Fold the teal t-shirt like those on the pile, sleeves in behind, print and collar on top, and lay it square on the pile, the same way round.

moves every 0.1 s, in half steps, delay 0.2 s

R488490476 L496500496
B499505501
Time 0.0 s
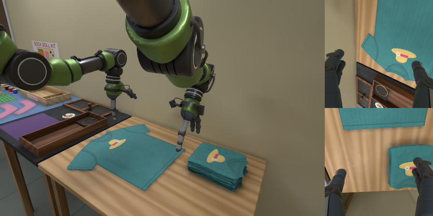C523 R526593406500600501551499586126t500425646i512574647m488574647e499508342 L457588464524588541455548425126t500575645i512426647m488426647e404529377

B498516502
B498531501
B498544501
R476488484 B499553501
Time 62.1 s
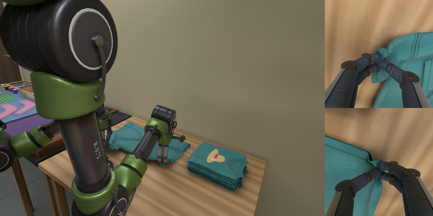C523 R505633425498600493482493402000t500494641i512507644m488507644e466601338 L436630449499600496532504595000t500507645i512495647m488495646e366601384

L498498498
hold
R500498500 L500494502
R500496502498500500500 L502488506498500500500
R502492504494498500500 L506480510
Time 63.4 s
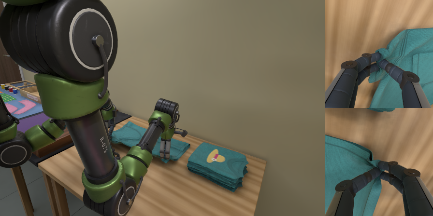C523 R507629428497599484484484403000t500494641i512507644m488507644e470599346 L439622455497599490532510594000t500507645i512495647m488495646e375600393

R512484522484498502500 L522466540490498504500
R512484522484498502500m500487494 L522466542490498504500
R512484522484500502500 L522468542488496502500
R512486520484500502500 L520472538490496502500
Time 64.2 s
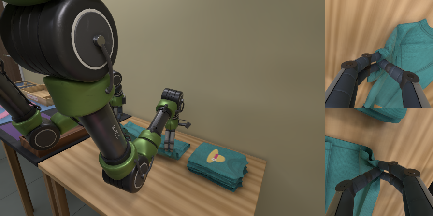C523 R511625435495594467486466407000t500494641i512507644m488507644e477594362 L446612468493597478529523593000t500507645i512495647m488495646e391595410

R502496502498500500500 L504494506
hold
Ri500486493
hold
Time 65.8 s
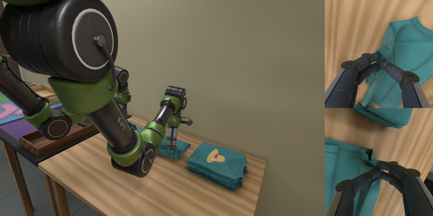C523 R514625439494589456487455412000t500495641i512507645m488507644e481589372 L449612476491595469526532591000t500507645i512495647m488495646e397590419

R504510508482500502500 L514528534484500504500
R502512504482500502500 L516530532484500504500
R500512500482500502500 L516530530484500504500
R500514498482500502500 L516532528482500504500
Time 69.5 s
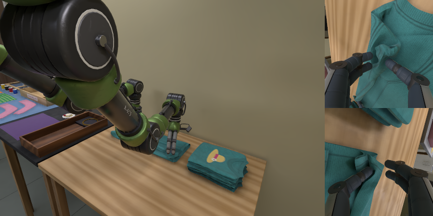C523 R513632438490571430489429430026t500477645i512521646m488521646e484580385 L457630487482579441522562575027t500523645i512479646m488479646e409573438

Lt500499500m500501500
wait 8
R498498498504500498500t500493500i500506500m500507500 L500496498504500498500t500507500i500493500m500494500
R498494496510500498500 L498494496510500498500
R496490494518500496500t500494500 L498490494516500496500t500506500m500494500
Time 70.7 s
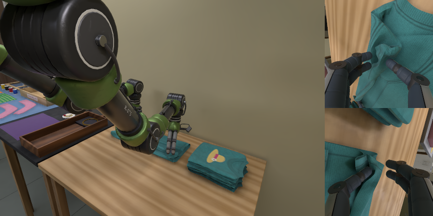C523 R513632438489571430490429430027t500478645i512522646m488521647e485580385 L457630487482579441522562575027t500522646i512479647m488479647e409573438

R496488492524500496500 L498488492522500494500
R496486490528500496500 L500486492526500492500
R496488490532502496500 L500488490528500492500
R494488490534502494500 L500488490530500490500
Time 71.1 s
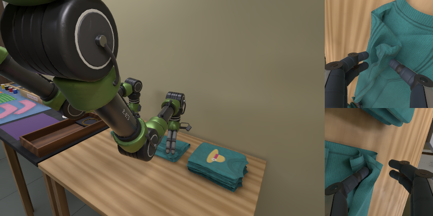C523 R513631438491577437489437423039t500471646i512527646m488528647e483584381 L457629487484584448524554581040t500529646i512472647m488472647e407576435

R494488490534500494500 L498490490532498490500
R494490490534500494500 L500492490532500490500
R494492488534500494500 L498494488532500492500
R494496490536500494500 L500496488532500492500
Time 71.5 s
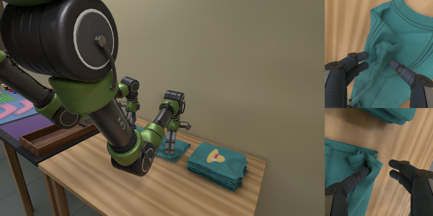C523 R512629437493588453487452413040t500471646i512527646m488528647e480589371 L458628486489592463526538589040t500529646i512472647m488472647e403583427

R494500490538500496500 L500498486534500490500
R494504490540500496500 L500502486536500490500
R492506488542500494500 L500504484538500488500
R492510488542500494500 L500506482540500488500
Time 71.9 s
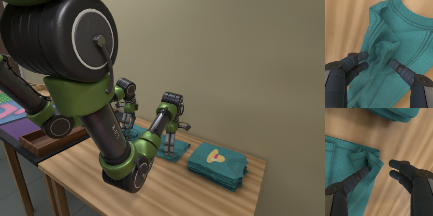C523 R512629436496596472485471405040t500471646i512527646m488528647e477595361 L458627484494598481528520594040t500529646i512472647m488472647e399589419

R492512490542500494500 L500508482540500488500
R494514490542500494500 L500510482540500490500
R494514490540500494500 L500510484536500490500
R494512492534500494500 L502510484532500490500
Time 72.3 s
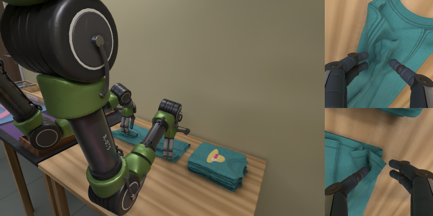C523 R511631435499600495485495401040t500471646i512527646m488528647e472599349 L458629482501600503528497596040t500529646i512472647m488472647e392595409

R494510494528500496500 L502508486526500492500
R496506496518500496500 L502508490518500494500
R496506498512500498500 L504506494512500498500
R498502502 L506502502
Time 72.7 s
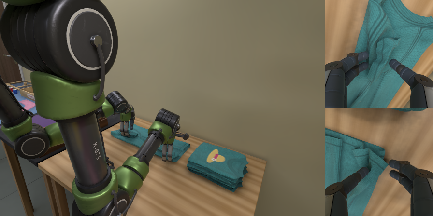C523 R510633435502599513485513402040t500471646i512527646m488528647e466601337 L459630481506598520527479594040t500529646i512472647m488472647e386598401

R502500508 L508502506
R506498512 L512500514
R508498518 L514500520
R510498520 L518500526
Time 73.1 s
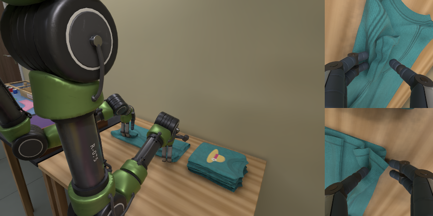C523 R510634435503599517485517403040t500471646i512527646m488528647e465601335 L460631481506597524527475593040t500529646i512472647m488472647e385598399

R512498524 L518500528
R512496526 L520500530
R512496526 L520498530500500498500
R512498524 L520498530
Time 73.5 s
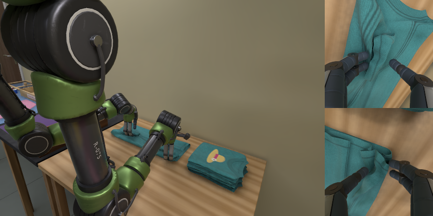C523 R512633439503599517485517403040t500471646i512527646m488528647e467601338 L463631485506597524527476593040t500529646i512472647m488472647e388597402

R512496524 L518498528
R512498524 L518498528
R512496524 L518498526500500500500
R514498524 L518500526
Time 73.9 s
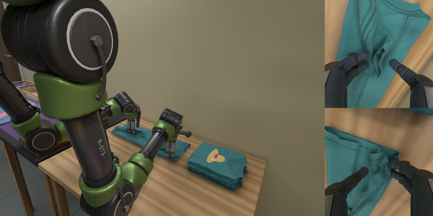C523 R514633443503599517485517403040t500471646i512527646m488528647e469600342 L466631490507597523527476593040t500529646i512472647m488472647e392596406

R514498526 L518500526
R514496528 L518500528498500500500
R514496528 L518498528
R514496528 L520496528498500500500
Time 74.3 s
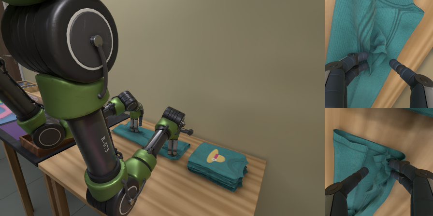C523 R517633447503599517485517403040t500471646i512527646m488528647e471599346 L469632494506597523527476593040t500529646i512472647m488472647e395594409

R514496528 L520498528498500500500
R514496526 L518498526
R512496524 L516498524498500500500
R510498520 L512498520498500500500
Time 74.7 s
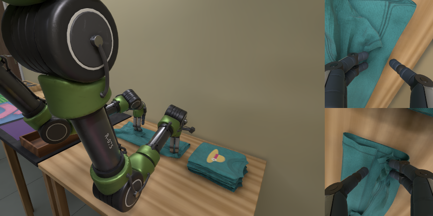C523 R519633452503599517485517403040t500471646i512527646m488528647e474598351 L473632499506597522527477594040t500529646i512472647m488472647e399591413

R508496516 L510498516498500500500
R504498510
R502498504 L504498504
hold
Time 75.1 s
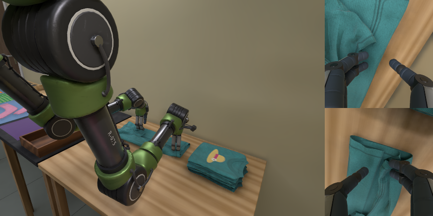C523 R521633456503599517485517403040t500471646i512527646m488528647e476597354 L475632503506598520527479594040t500529646i512472647m488472647e402589417

hold
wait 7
L498488500
L500474500498498502500
L504458500496498502500
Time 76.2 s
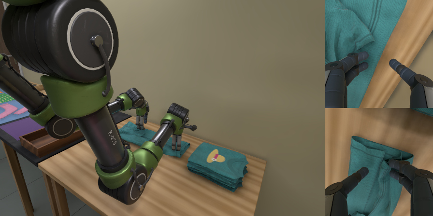C523 R521633456503599517485517403040t500471646i512527646m488528647e476597355 L476632503506598520527479594040t500529646i512472647m488472647e403588418

L506446500494496502500
L510440496494494502500
L514438492492494502500
L522442484492492502500
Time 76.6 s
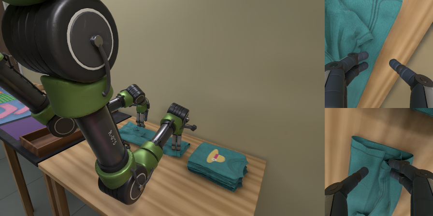C523 R521633456503599517485517403040t500471646i512527646m488528647e476597355 L476627503505598519526481594040t500529646i512472647m488472647e405587419

L530444478490492502500
L540448470490490502500
L548452461490490502500
L549462455492490502500
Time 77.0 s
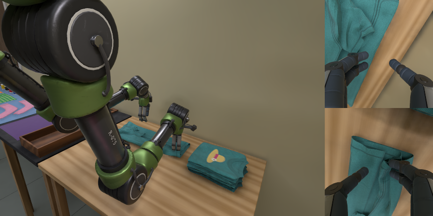C523 R521633456503599517485517403040t500471646i512527646m488528647e476597355 L479617501503599515523485596040t500529646i512472647m488472647e409583421

L549468453492492502500
L543476457492492502500
L538484464
L524490478496496500500
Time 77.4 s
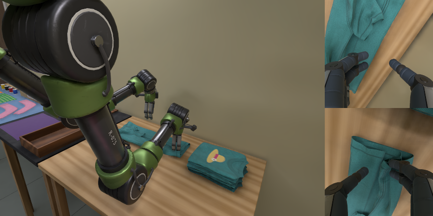C523 R521633456503599517485517403040t500471646i512527646m488528647e476597355 L487611495501599510518490598040t500529646i512472647m488472647e416579422

hold
hold
L498496498
hold
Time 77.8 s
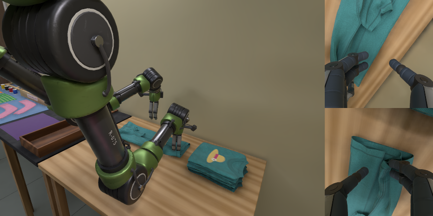C523 R521633456503599517485517403040t500471646i512527646m488528647e476597355 L492609490501600507515493599040t500529646i512472647m488472647e420576422

hold
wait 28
R498500498492500502500t500503500i500498500m500497500
R496502498482500502500t500505500i500495500m500494500
R496504496474500504500t500505500
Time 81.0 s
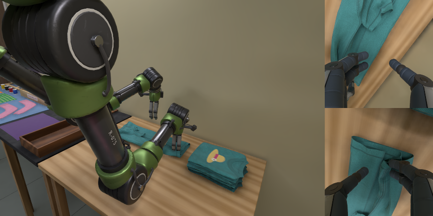C523 R521633456503599517485517403040t500471646i512527646m488528647e476597355 L492609490501600507515493599040t500529646i512472647m488472647e420576422

R496506496472498504500t500505500i500495500m500494500
R496504494476498504500t500505500i500495500m500494500
R496504494480500504500t500505500i500495500m500494500
R496502494488500502500t500505500i500495500m500494500
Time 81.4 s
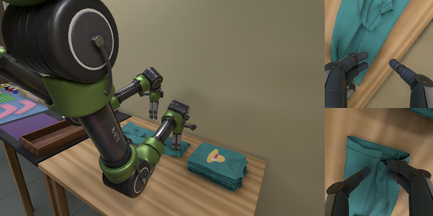C523 R521633455501600506485506401030t500476646i512523646m488523647e478595359 L492609490501600507515493599040t500529646i512472647m488472647e420576422

R496500494t500505500i500495500m500494500
R496498494t500505500i500495500m500494500
R496498492t500505500i500495500m500494500
R496498492t500505500i500495500m500494499
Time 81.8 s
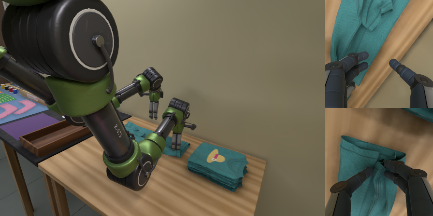C523 R521634454499600497485497401018t500482646i512517646m488516647e479594363 L492609490501600507515493599040t500529646i512472647m488472647e420576422

R496498492t500505500i500495500m500494499
Rt500505500i500495500m500494500
R498500494t500505500i500495500m500495500
Rt500505500i500495500m500495500
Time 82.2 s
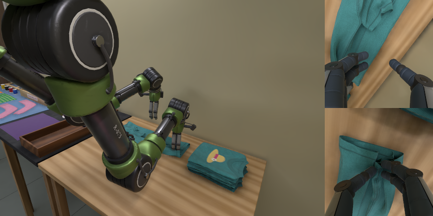C523 R520634453499600497486497401006t500487646i512512647m488510647e479594362 L492609490501600507515493599040t500529646i512472647m488472647e420576422

Rt500505500i500495500m500494500
Rt500505500i500495500
Rt500506500i500495500m500495500
Rt500506499i500495500m500495499
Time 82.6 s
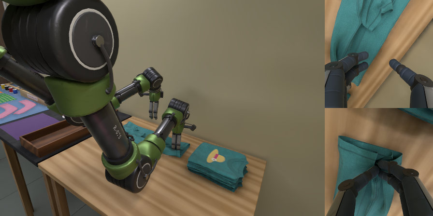C523 R520634453499600497486497401000t500492646i512507647m488505647e479594361 L492609490501600507515493599040t500529646i512472647m488472647e420576422

Rt500511495i500493497m500489495
R498496498t500521488i500485492m500481490
R498492496t500528482i500479488m500475486
R496486496i500481489
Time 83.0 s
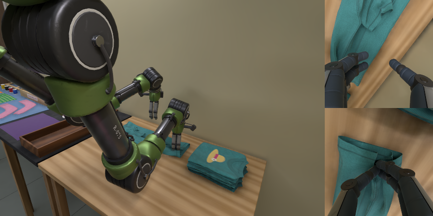C523 R520634453499600497486497401000t500494647i512503647m488505649e479594361 L492609490501600507515493599040t500529646i512472647m488472647e420576422

R496482494t500523485
R496476494
R496474494
R496472494498500500500
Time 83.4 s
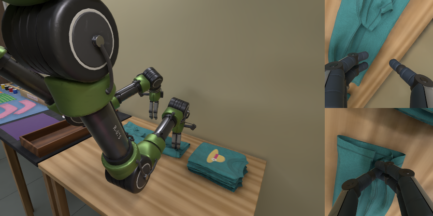C523 R520633452499600497486497401000t500499644i512501646m488500647e479594361 L492609490501600507515493599040t500529646i512472647m488472647e420576422

R496472494m500481489
R496474494
R496480494
R496484496
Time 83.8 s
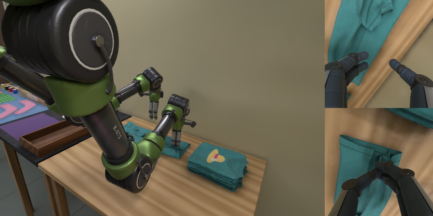C523 R520629451499600497486496401000t500499644i512501646m488500647e479594362 L492609490501600507515493599040t500529646i512472647m488472647e420576422

hold
hold
R498498498
hold
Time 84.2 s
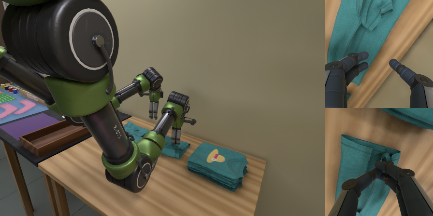C523 R519626451499600496486496401000t500499644i512501646m488500647e479594362 L492609490501600507515493599040t500529646i512472647m488472647e420576422

hold
R498494496
R496488492
R494480488
R494474486
R492470484
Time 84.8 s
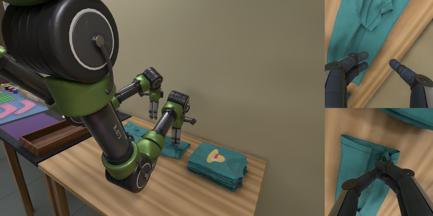C523 R519625450499600496486496401000t500499644i512501646m488500647e479594362 L492609490501600507515493599040t500529646i512472647m488472647e420576422

R492468480
R492466480
R492466480
R492468482
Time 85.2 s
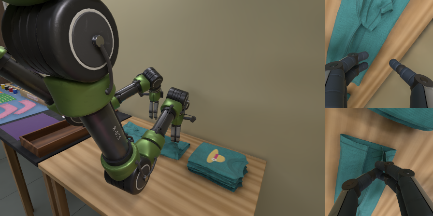C523 R518621448499600496486496401000t500499644i512501646m488500647e478595361 L492609490501600507515493599040t500529646i512472647m488472647e420576422

R492470482500500498500
R492474484
R494478488t500496502i500503501m500503500
R496484492t500495502m500504500
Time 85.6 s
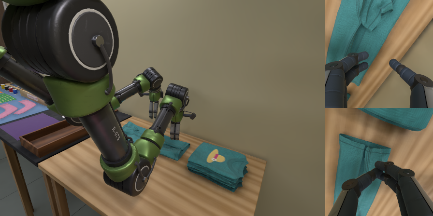C523 R517616445500600496486496401000t500499644i512501646m488500647e478595360 L492609490501600507515493599040t500529646i512472647m488472647e420576422

hold
hold
Rt500501499i500498499m500499499
hold
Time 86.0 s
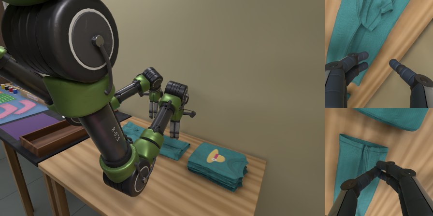C523 R517614444500600496486496401000t500496645i512504647m488503647e478595359 L492609490501600507515493599040t500529646i512472647m488472647e420576422

Rt500499500i500499500
Rt500499500i500500499m500500499
Ri500500499
Ri500500499
Rt500501500i500499500m500499500
hold
R496500502t500501500 L494498500 B500500499
R492500504t500499500i500499500m500499500 L490498504500498500500 B500500497
R488498508502498500500i500500499m500500499 L486500506 B500500494
R484498512i500500499m500501500 L480500510500496500500 B500500492
R482498516500496500500m500500499 L476500512500496500500 B500500491
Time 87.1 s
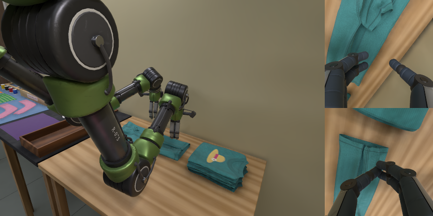C523 R517614444500600496485496401000t500497645i512504646m488503646e478595359 L492609490501600507515493599040t500529646i512472647m488472647e420576422

R478498520500494500500t500501500i500499500 L470498514500494500500 B500500489
R476498524500492500500 L464498518500494500500 B500500487
R472498526500492500500 L458498520500492500500 B500500485
R468498530500492500500i500499500 L454498523500492500500 B500500484
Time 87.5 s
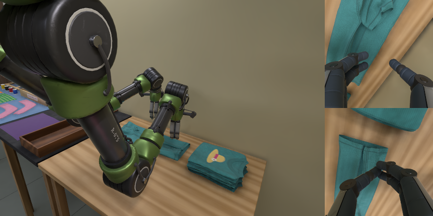C523 R517614443500600497484497401000t500496644i512504645m488504646e478595359 L493609490501600507516493599040t500529646i512472647m488472647e421577422

R464498532500492500500m500499500 L452498525500490500500 B500500482
R462498536500490500500t500500499 L448498529500490500500 B500500480
R460498538500490500500t500499500 L444500531500490500500 B500500479
R459498542502488500500 L440500531500490500500 B500500479
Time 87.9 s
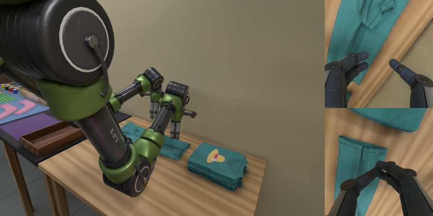C523 R517614443500600496484496401000t500497644i512504646m488504646e478594358 L494609490501600507516493599040t500529646i512472647m488472647e421579422

R457500543502488500500 L436498533500488500500 B500500478
R455498545502488500500 L434498535500488500500 B500500476
R455498547500488500500 L432498535500488500500 B500500475
R453498547500488500500 L434498537502488500500 B500500475
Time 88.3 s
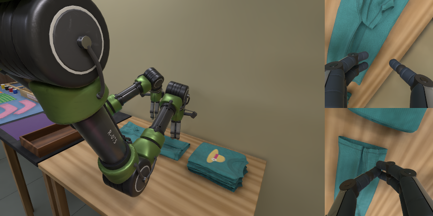C523 R518614443500600497484497401000t500496644i512503646m488503646e478593357 L494609489501600507516493598040t500529646i512472647m488472647e422581423

R453500549500488500500i500500499m500501500 L432498537500486500500 B500500475
R451498549500488500500i500501500 L430500537500486500500 B500500475
R453498549500488500500 L430498537500486500500 B500500475
R453498547500486500500 L430500537500488502500 B500500476
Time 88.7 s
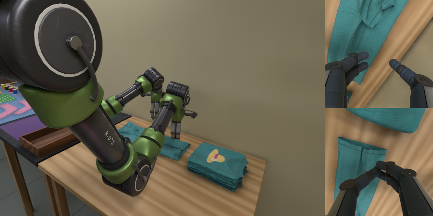C523 R518614442500600496484496401000t500496644i512503646m488503646e478591356 L494609489501600507516493598040t500529646i512472647m488472647e423584423

R453498547502486500500 L432498537500488502500 B500500476
R455498547502488500500 L434498535500488500500 B500500476
R455500545500488500500 L436498533500488500500 B500500477
R457498543500488500500 L438498533502488500500 B500500478
